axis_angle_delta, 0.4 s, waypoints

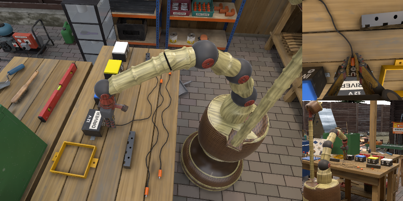R 592 455 928, 8 3 -100, -35 94 0, 15. Base. Camera 154 783 1776, 31 -52 -80, -88 -48 -2

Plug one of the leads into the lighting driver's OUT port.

position: 1.4 0.6 0.0; rotation: -0.28 -0.39 0.88 1.3; gripper: 0.0
base: 0.0 0.0 0.0
